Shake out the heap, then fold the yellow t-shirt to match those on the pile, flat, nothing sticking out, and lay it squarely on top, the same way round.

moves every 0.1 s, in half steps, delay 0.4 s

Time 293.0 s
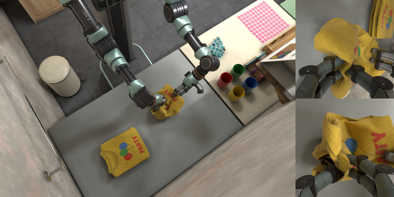C571 R520763334532593519580463548000t500494643i512507645m488508645e456717389 L541763347444576467435434462000t500508647i512494648m488494649e539717439

hold
hold
hold
hold
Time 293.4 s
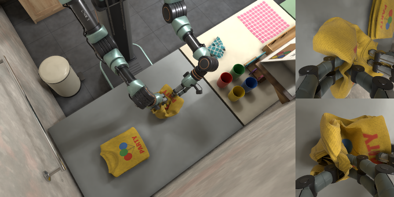C571 R521762335535591521578460547000t500494643i512507645m488508645e456717389 L540762346445577467434436461000t500508647i512494648m488494649e537716437

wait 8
R494494503497498501500 L498494511499496502500
R485488505496494502500 L497488521497492505500
R483486506497492505500 L496486527494492506500
R483486506496492507500 L494486526494492506500
R484486504496492507500 L495486525497492505500
R484488504496492507500 L496486523497492505500
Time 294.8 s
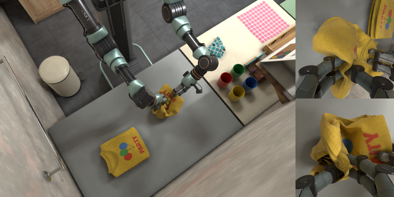C571 R520762335534592520578460548000t500494643i512507645m488508645e456717389 L540762347445576466435435460000t500508647i512494648m488494649e537717438

R484486504495492504500 L496486523496492507500
R484486504494492506500 L495488525494492506500
R483486506496492507500 L494486526494492506500
R484488507497492505500 L494486526496492507500
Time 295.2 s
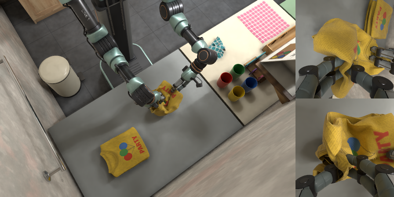C571 R517759336529594520577465554000t500494643i512507645m488508645e456717390 L539759352444573460440431458000t500508647i512494648m488494649e535722445

R484488507497490505500 L495486525496492507500
R484488504494492506500 L496488523497494505500
R484486504494492506500 L496486523495492504500
R485488505497492505500 L494488522495492504500
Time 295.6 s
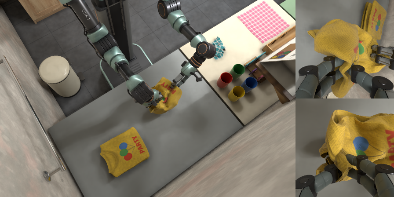C571 R513757336524595518575470559000t500494643i512507645m488508645e456717391 L538756357443569454446427458000t500508647i512494648m488494649e532725452

R489492503 L495490516
R495496501499498502500 L498496508499500502500
hold
hold
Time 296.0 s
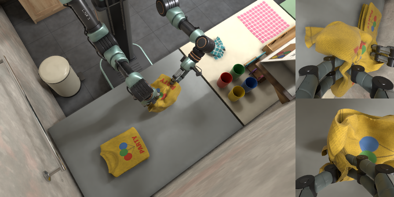C571 R510755337519597516572475564000t500494643i512507645m488508645e457718392 L538754361444565449451424457000t500508647i512494648m488494649e531728458

hold
hold
hold
hold
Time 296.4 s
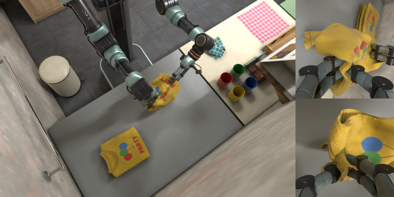C571 R509755337518597516572476566000t500494643i512507645m488508645e457718392 L537754362443564448452423457000t500508647i512494648m488494649e530729461

hold
hold
B503496497
B509487491
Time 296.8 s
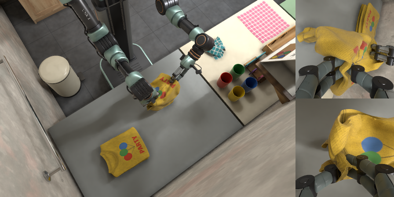C571 R509755337518597516572476566000t500494643i512507645m488508645e457718392 L537753362443564448452423457000t500508647i512494648m488494649e530729460

B516474482
B523461474
B528452468
B533446464
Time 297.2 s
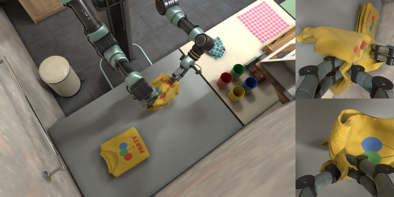C571 R509754336517597516572476565000t500494643i512507645m488508645e457718392 L537753362443564449452423457000t500508647i512494648m488494649e530729460

B534444462
B532446463
L501496507 B528452467
B524459471
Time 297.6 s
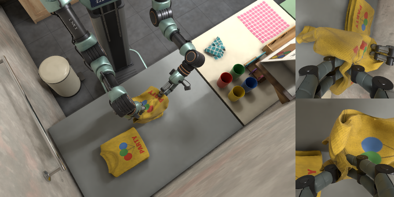C571 R489755316519597515577476560000t500494643i512507645m488508645e444718378 L519754339439564453449423461000t500508647i512494648m488494649e521729441

B518470478
B511482487
hold
hold
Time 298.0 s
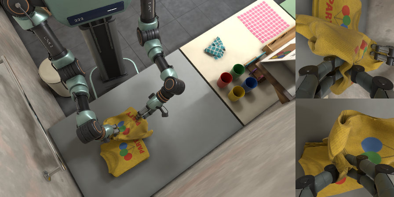C571 R461755292520597513582476551000t500494643i512507645m488508645e422718359 L493754312435565460445424466000t500508647i512494648m488494649e506729413

hold
hold
hold
hold
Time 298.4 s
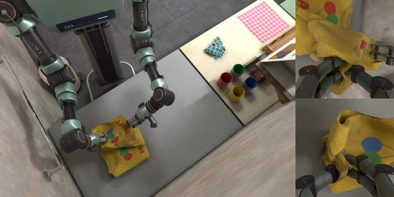C571 R451755286521597513584475549000t500494643i512507645m488508645e412718351 L483754304434565462444424468000t500508647i512494648m488494649e498729402

hold
hold
hold
R501496504
